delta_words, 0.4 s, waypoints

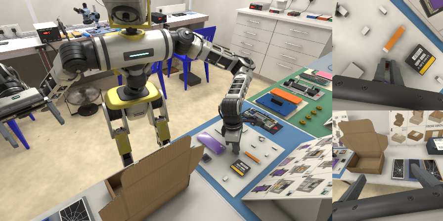R -350 358 364, 65 52 -55, -62 -5 -78, 110. L 290 588 490, 29 95 -14, -43 0 -91, 12. Base. Camera 609, 0 62 79, 100 0 0

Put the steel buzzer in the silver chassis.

L right 12 up 31 away 19 cw 2 close 2 B500500500
